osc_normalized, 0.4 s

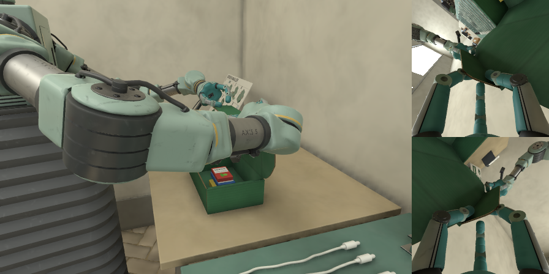R 551 -258 251, 33 93 -18, -32 29 90, 29, tips 0 -22 146, 20 11 147, -19 11 147. L 577 -77 250, 5 -98 -19, 39 20 -90, 21, tips 0 19 145, 16 -10 145, -15 -8 144. Base. Camera 194 -819 441, 37 87 -34, 92 -40 -3

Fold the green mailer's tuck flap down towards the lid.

[0.006, -0.005, -0.114, 0.133, -0.776, -0.228, 0.61, 0.000, 0.000, 0.000, 0.000, 0.000, 0.000, 0.000, 0.000, 0.000, 0.007, 0.010, -0.117, -0.361, -0.704, 0.222, 0.72, 0.000, 0.008, 0.011, 0.012, -0.007, 0.014, -0.011, -0.011, 0.010, 0.000, 0.000, 0.000]
